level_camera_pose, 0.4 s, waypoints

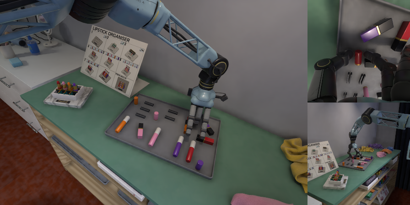R 242 551 551, -2 100 -5, -22 -6 -97, 26, tips 0 -26 176, 30 119 162, 0 23 178, -30 125 157. Camera 581, 5 65 76, 100 -8 0
R561638388498600495478494403026t500500500i500500500m500500500r500500500

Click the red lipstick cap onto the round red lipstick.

R560638388498600494478494403002t500507500i500506494m500492500
